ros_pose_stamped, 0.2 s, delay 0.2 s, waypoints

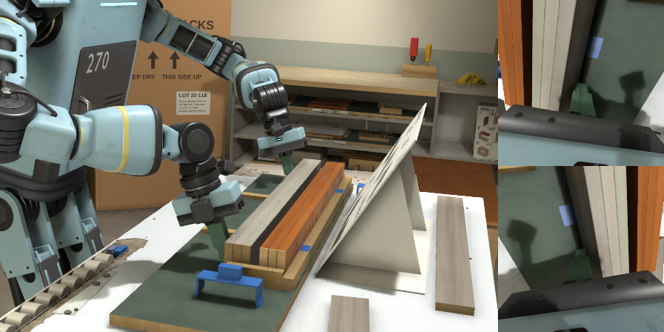R 461 -285 38, 34 7 -94, 94 0 34, 0. L 461 257 36, 34 -6 -94, -94 0 -34, 0. Base. Camera 799 -1407 494, -25 94 -25, 96 27 5
right_pose: {position: {x: 0.4612, y: -0.2847, z: 0.0376}, orientation: {x: 0.692, y: 0.700, z: 0.148, w: 0.097}}
right_gripper: {position: 0.0000}
left_pose: {position: {x: 0.4611, y: 0.2568, z: 0.0355}, orientation: {x: -0.691, y: 0.702, z: -0.144, w: 0.100}}
left_gripper: {position: 0.0000}
base: {forward: 0.0000, left: 0.0000, turn_left: 0.000}

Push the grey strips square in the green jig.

right_pose: {position: {x: 0.4755, y: -0.2844, z: 0.0374}, orientation: {x: 0.692, y: 0.700, z: 0.149, w: 0.097}}
right_gripper: {position: 0.0004}
left_pose: {position: {x: 0.4751, y: 0.2561, z: 0.0353}, orientation: {x: -0.691, y: 0.702, z: -0.144, w: 0.099}}
left_gripper: {position: 0.0003}
base: {forward: -0.0007, left: 0.0005, turn_left: 0.000}
